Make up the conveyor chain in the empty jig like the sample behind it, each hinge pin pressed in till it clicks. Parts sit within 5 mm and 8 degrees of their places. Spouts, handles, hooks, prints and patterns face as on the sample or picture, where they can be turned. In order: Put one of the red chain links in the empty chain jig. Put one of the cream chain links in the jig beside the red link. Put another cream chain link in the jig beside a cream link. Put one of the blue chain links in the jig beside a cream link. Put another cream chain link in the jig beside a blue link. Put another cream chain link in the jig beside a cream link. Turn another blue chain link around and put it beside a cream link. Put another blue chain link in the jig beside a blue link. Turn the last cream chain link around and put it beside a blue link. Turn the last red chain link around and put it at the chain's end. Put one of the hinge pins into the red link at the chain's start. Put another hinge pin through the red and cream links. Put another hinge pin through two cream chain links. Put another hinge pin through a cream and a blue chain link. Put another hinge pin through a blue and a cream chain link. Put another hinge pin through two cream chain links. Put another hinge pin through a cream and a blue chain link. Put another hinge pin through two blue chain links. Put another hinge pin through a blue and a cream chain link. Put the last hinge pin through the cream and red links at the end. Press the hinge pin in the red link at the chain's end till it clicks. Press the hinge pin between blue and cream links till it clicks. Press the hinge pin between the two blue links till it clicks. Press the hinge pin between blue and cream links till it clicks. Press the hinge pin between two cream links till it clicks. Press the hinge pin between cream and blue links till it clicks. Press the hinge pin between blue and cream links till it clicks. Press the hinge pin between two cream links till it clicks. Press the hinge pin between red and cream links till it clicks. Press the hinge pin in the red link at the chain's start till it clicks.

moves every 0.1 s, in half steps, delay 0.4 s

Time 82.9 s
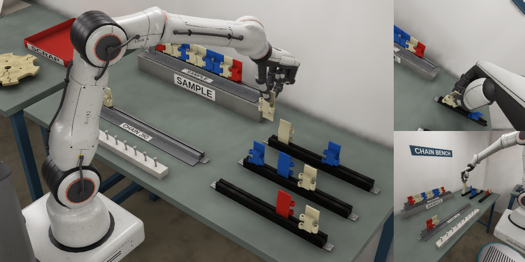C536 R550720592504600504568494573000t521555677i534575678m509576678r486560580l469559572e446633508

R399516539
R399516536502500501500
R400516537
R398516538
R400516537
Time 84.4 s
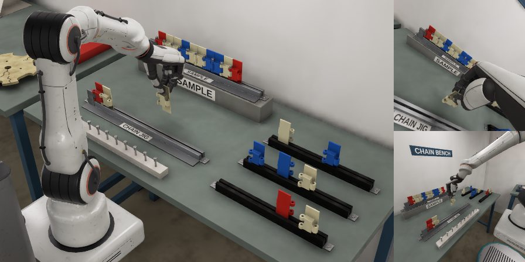C536 R469734624505600505568493573000t521555677i534575678m509576678r486560580l469559572e424628502

R410518533
R423516529502498501500
R443514522
R461512513
R482510504
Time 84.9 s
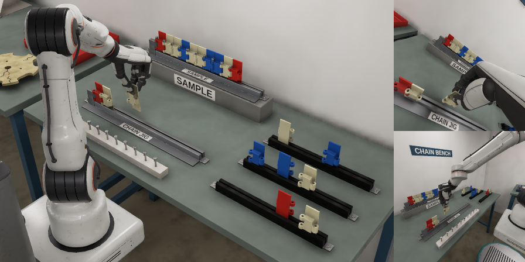C536 R442739634505600505568493573000t521555677i534575678m509576678r486560580l469559572e422629511

R496504500
R501500498
hold
hold
hold
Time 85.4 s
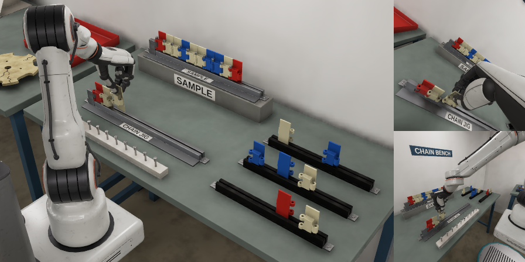C536 R430743639505600506568492573000t521555677i534575678m509576678r486560580l469559572e418631518

hold
hold
R504498497
R505498496
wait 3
R500500500
R499502502498500499500
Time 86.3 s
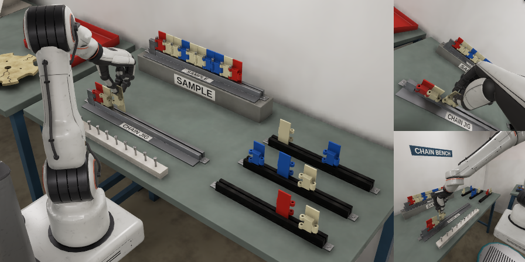C536 R430743639505600506568493573000t521555677i534575678m509576678r486560580l469559572e419631518

R499506502496498500500
R500506500
R501508498
R501508498
R501510498
R501508498
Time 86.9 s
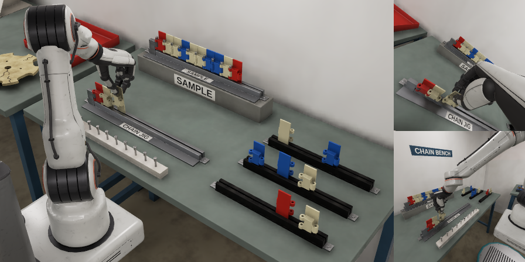C536 R430744639505600504567494574000t521555677i534575678m509576678r486560580l469559572e418632519

R501508498
R501508498
R500510496
R500508496
R501506498
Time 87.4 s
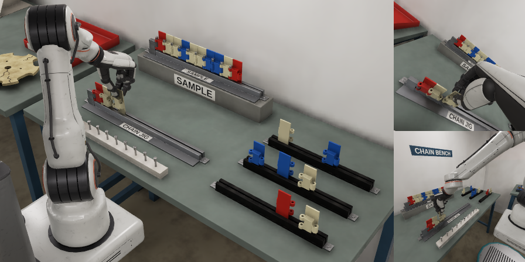C536 R430747639505600504567494574000t521555677i534575678m509576678r486560580l469559572e418632520

R501506498
R501504498
R501504498
R501504498
R501498498
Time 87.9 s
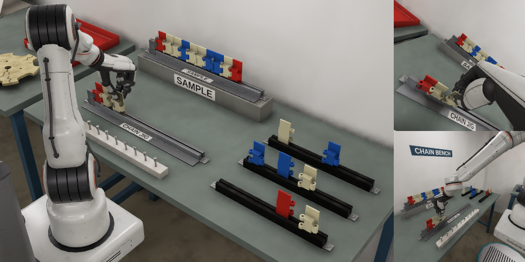C536 R430750639505600504567494574000t521555677i534575678m509576678r486560580l469559572e418633522

hold
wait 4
R496496500
R491496504
R486496509
R485498510
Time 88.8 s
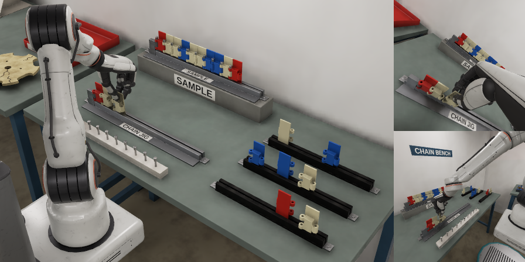C536 R430750640505600504567494574000t521555677i534575678m509576678r486560580l469559572e418633522

R488498509
R489496508t503513496m500493497r500501499
R494496503
hold
hold
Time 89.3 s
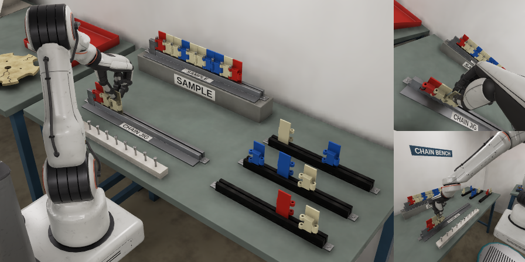C536 R427750642505600504567494574000t521555677i534575678m509576678r486560580l469559572e417633524

hold
Rt501512496m499494497
R499498497t501505498i499497499m499497498
Rt500499500i500501500m500501500
R500498496
R500492496t500499500i500502500m500502500
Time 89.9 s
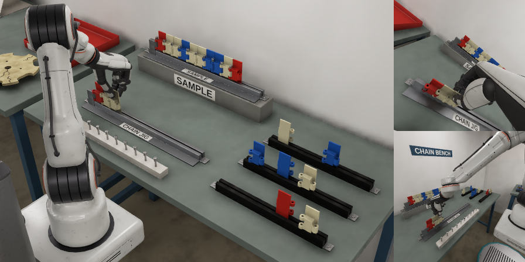C536 R426750643505600504567494574000t522555677i534575678m510576678r486561579l469559572e417634525

R502482496t500498500i500502500m500502500
R505468498t500496500i500504500m500504500
R514460496t500491500i500510500m500510500r500498506l501498505
R531456489t500493500i500510500r500498505l500498504
R553462481t500496500i500507500r500497510l501497508
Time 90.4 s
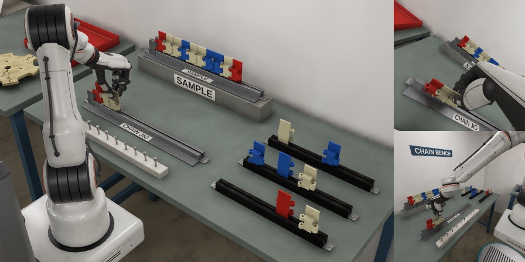C536 R426749642505600504567494574004t522553677i534577678m509578678r486561579l469559572e417634525

R580474475
R598486471r500499506l500500504
R604494467r500500503l500500502
R606496464r500500503l501500503
R605496461500502500500l501500502
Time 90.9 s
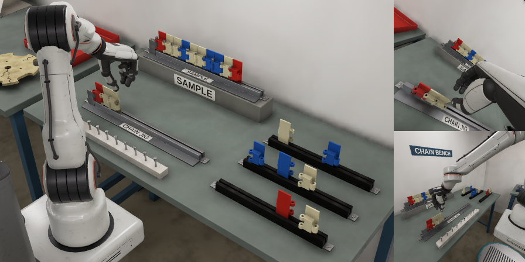C536 R435740640505600504567494574022t522545677i534588678m509588678r486558588l469556579e419631518

R607496458l501500502
R606496455
R603496453
R600496449
R598498444
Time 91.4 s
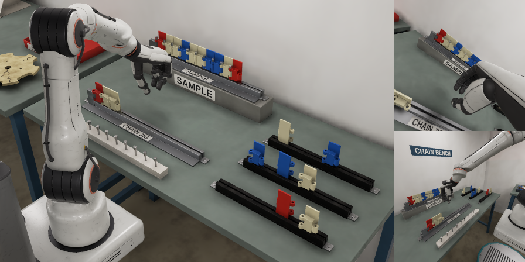C536 R463739631504600504567495574022t522544677i534588678m509588678r486557593l470556584e424630511

R597496439500502500500
R594496435
R589496432
R586496428
R586496424
